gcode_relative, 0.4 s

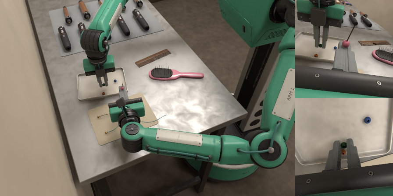R 683 -3 39, 0 0 -100, -99 10 0, 11. L 630 126 114, -9 -99 -6, -100 9 0, 0. Base. Camera 716 741 789, -18 -62 -76, -95 31 -3

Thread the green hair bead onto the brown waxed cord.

T1 G91 G1 X-9.0 Y20.9 Z75.0 A-0.8 B-2.5 C-0.1 S8.4
